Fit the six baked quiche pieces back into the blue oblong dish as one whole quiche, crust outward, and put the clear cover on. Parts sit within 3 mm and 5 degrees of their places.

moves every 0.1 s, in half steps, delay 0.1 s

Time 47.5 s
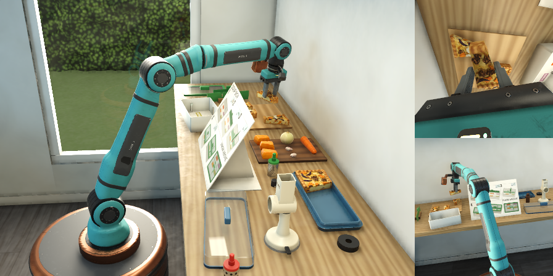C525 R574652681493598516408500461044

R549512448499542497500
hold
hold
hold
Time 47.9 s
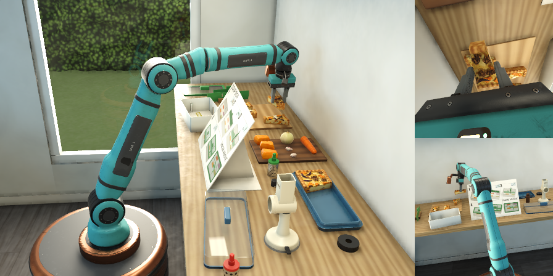C525 R582655673497598517401500484044

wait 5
R498496499
hold
hold
B502498500
B507491500
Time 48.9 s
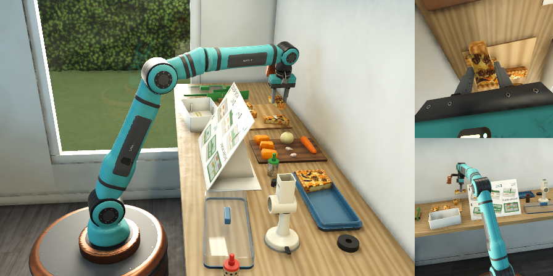C525 R582655673498598517401500484044

R498496499 B514481500
R498496496 B521471500
B528462500
B534455500
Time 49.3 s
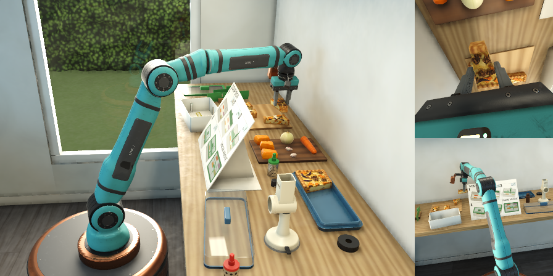C525 R584655662498599517401500484044

B538449500
B541445500
B542443500
B542444500
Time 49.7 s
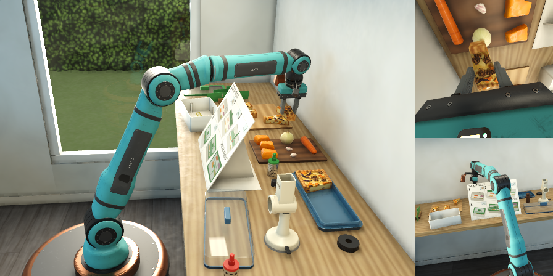C525 R587655637498599517401500484044

B540446500
B537451500
B532457500
B526465500
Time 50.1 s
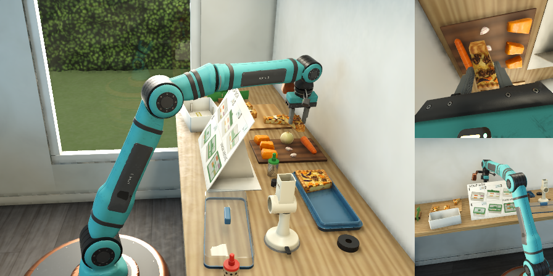C525 R591655611498598517401500484044

B519474500
B512484500
hold
hold
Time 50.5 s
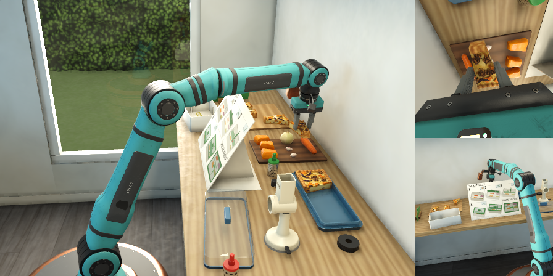C525 R593655599498598517401500484044

hold
hold
hold
hold
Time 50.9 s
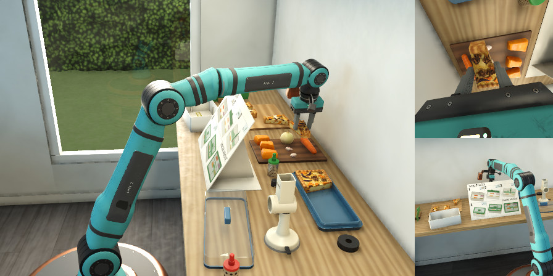C525 R593655599498598517401500484044

hold
R478494476500518500500
R458494448500536500500
R440490405500562500500
R436488372500578500500
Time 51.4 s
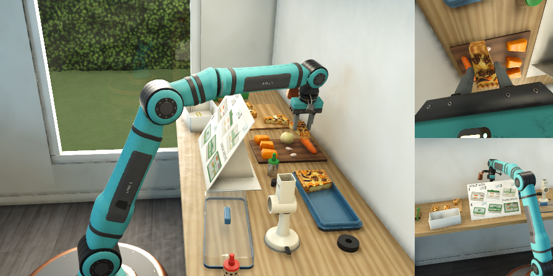C525 R591655597498599517400500490044

R450492347500590500500
R467498332500594500500
R486506325500596500500
R503514325500596500500
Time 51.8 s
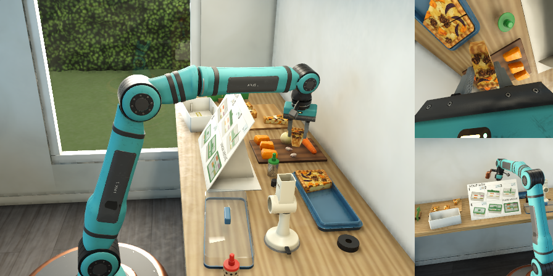C525 R583654576506598516406500533044

R521530327498596499500
R535546334498596499500
R552568348498596499500
R562582366498594499500
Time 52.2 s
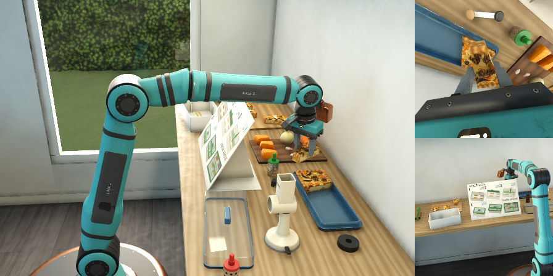C525 R586658551513598512433499574044

R563586398498584499500
R556578426498568499500
R537554458498544499500
R522530478498524499500
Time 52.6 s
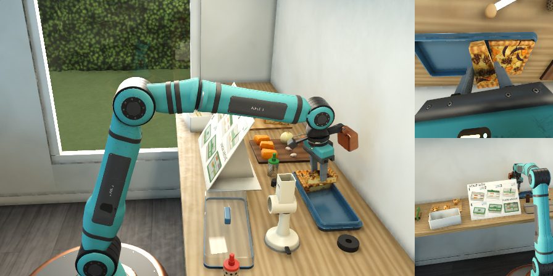C525 R595671533516599505473500596044

hold
hold
hold
R498496499
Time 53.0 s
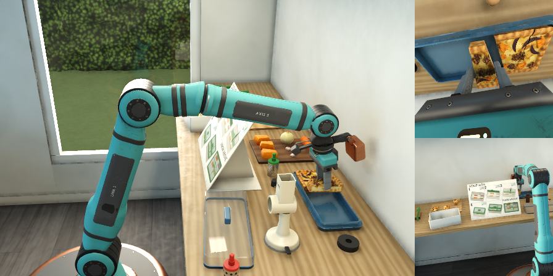C525 R598675530517599503484500599044

hold
R497502501
R496510499501498498500
R494522501
R496532499
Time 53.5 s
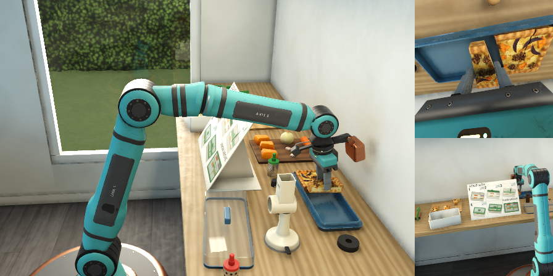C525 R598676530517598503483500599044

R497536501
R498534499
R497528501
R497520501
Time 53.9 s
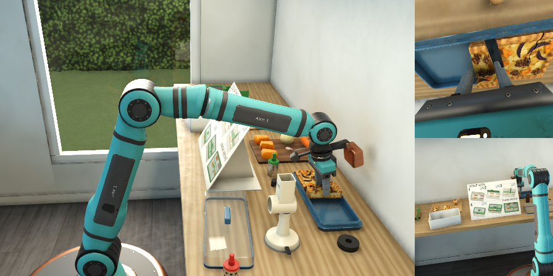C525 R598681530517598503483500599044

hold
R498504499500500500511
hold
hold
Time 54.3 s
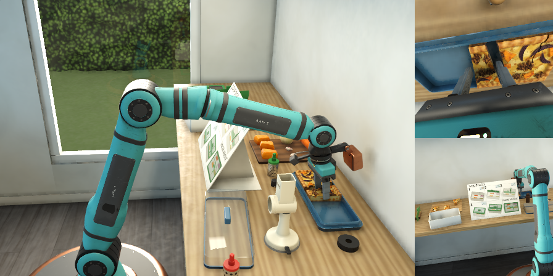C525 R598684531517598503483500599055

hold
R497496501503500499500
R496492499516498501500
R496486499530496505500
R496484499537494505500
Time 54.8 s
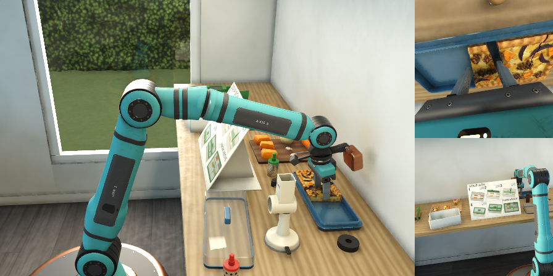C525 R598684531517598506483497598055

R498484503534494506500
R496488509524496504500
R496490517
R496494521507498500500
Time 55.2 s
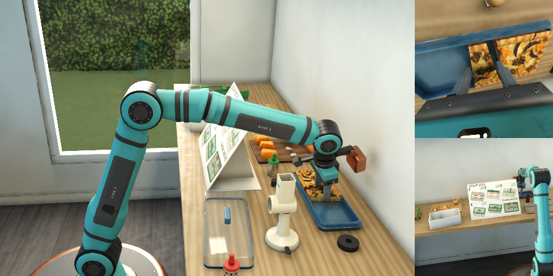C525 R598682531513596523480480596055

R496496521
R496498517
R497498512500500500500
hold
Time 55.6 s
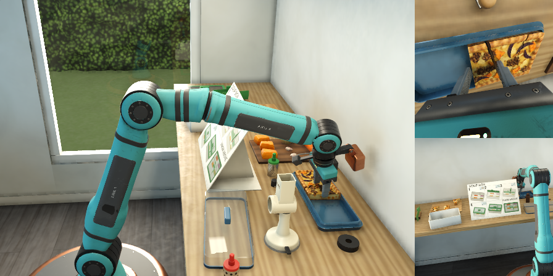C525 R597682534513596525480478595055

hold
hold
hold
R497474493
R496448492
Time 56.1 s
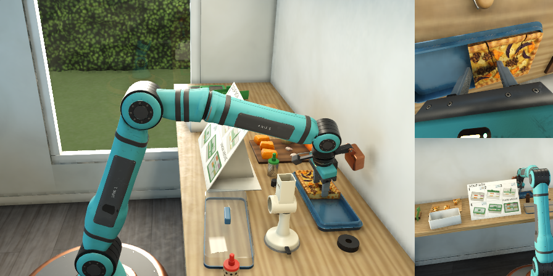C525 R597682535513596525480478596055

R483412503
R469386525498502499500
R453368553497504498500
R442360577495504497500
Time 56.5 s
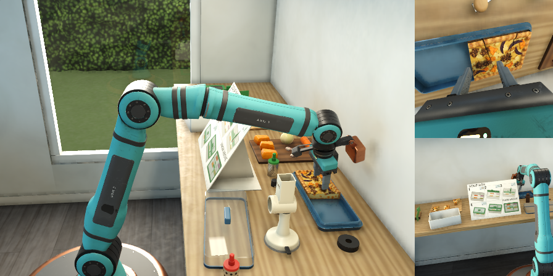C525 R596672535513596525480478596055

R436362597495506497500
R435372613
R435384627497504498500
R436396637497504498500
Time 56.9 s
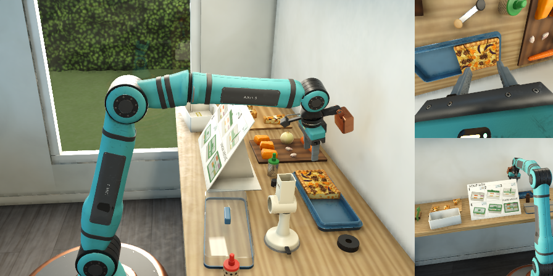C525 R587652548515596522482481597055

R436408647497504498500
R438420653497506498503
R439430658497506498500
R440440664497506498500
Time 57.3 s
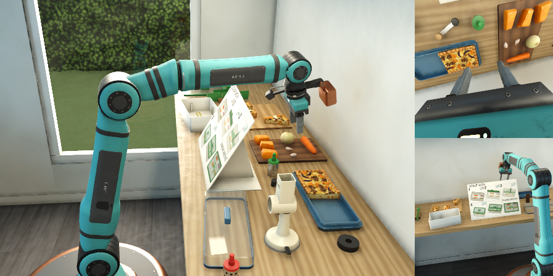C525 R578637569517597519484484597058

R442450668497504498500
R444460672497504498500
R448468674497504498500
R448474674497504498500
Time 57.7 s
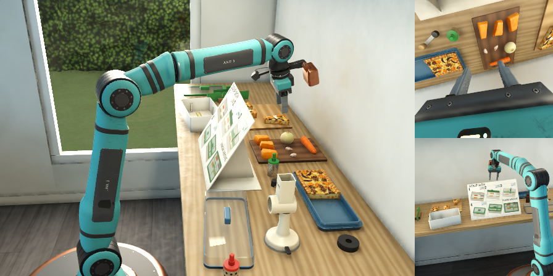C525 R569629594519597516487486598058

R448480677497504498500
R450488678496504499500
R453496677496504499500
R454504678497506498500
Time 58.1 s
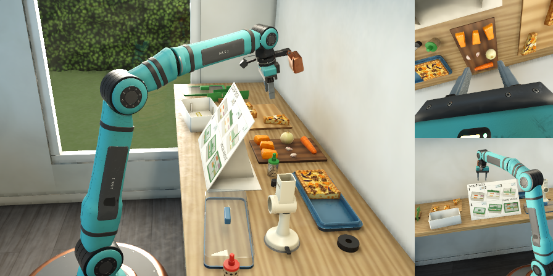C525 R562626621520597513489489599058

R455512677
R457518678497506498500
R460524677
R462530678496504499500
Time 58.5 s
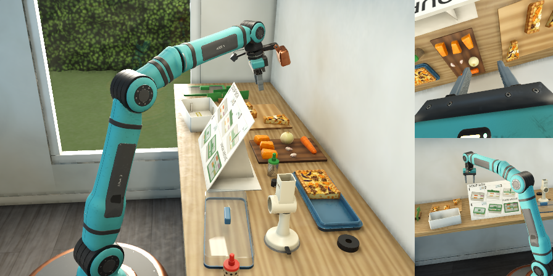C525 R555628648521597510492491599058

R464538675497504498500
R465544673497504498500
R469554671497506498500
R472562670
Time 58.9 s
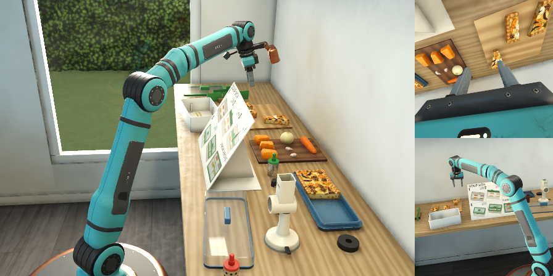C525 R549633674522597507494494600058

R474570667496506499500
R477578662
R480588657496504499500
R485596653497504498500
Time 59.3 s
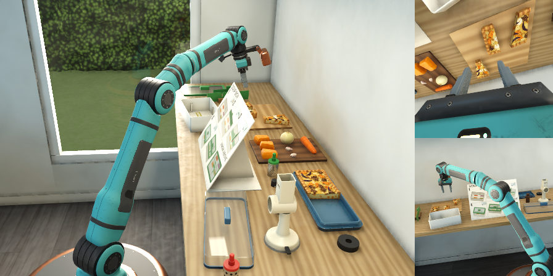C525 R546643700523597504497496600058

R490606647497506498500
R494610637497506498500
R495602614497504498500
R498590587
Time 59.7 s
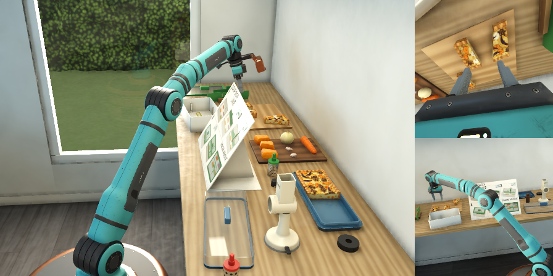C525 R544659723524597502500498600058

R498580554498502499500
R498574528
R498556511
hold
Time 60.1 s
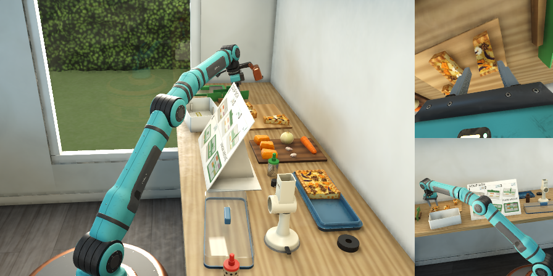C525 R544673734525597500501500600058

hold
hold
hold
hold
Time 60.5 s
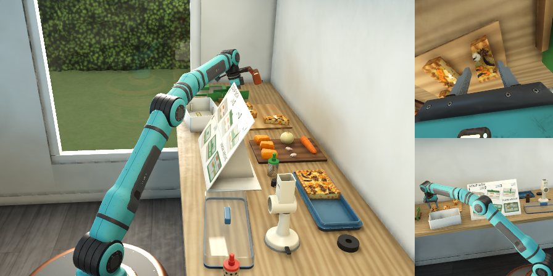C525 R544677734525597500501500600058

hold
hold
R499496497
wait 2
R498510499
R499520502
R499520502500502500500
